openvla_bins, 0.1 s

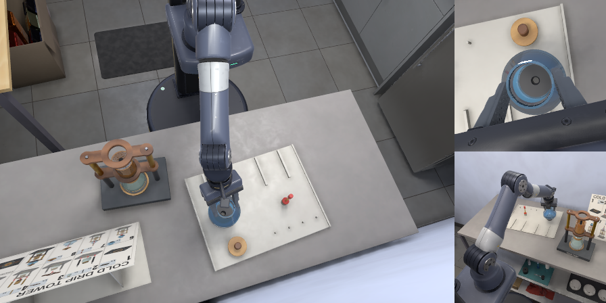R -6 166 973, 11 70 71, -89 39 -25, 57. Base. Camera 1103, 9 -37 -92

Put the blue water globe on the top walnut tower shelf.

129 121 111 128 128 128 110 128 128 128
